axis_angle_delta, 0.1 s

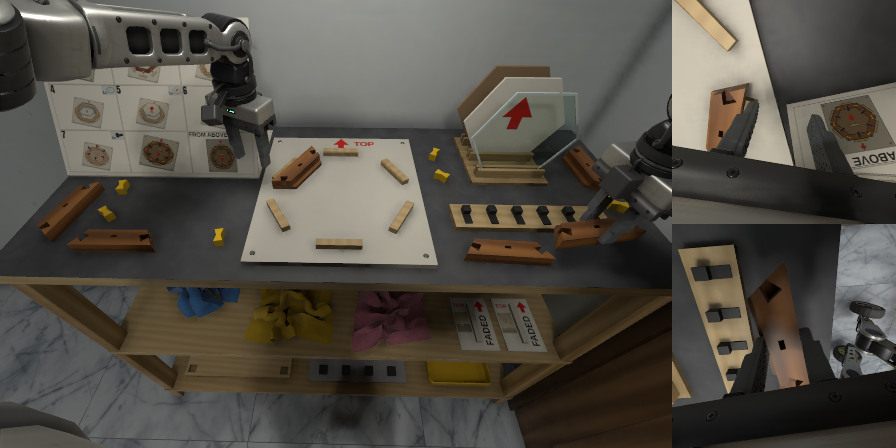R 538 -305 71, 0 0 -100, -93 -38 0, 33. L 574 308 72, 1 1 -100, 22 98 1, 52. Base. Camera 116 19 444, 65 16 -75, 25 -97 0

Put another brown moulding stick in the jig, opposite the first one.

right position: 0.2 5.0 0.0; rotation: 0.00 0.00 1.00 7.5; gripper: 0.0
left position: -2.4 4.7 0.0; rotation: -0.05 0.19 0.98 2.6
base: 0.0 0.0 0.0
